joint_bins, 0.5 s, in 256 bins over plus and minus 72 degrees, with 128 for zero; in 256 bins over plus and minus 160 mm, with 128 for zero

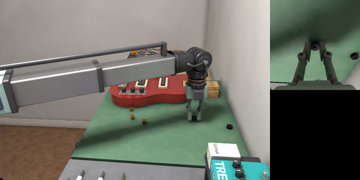R joints 61 90 217 219 0 -90 -69, 478 -786 27, 0 0 -100, 13 -99 0, 20. Torso joints 621. Base. Camera -322 -708 526, 88 16 -44, 16 -99 -5

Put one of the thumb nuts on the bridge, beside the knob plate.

118 135 111 111 128 122 114 0 128 128 128 128
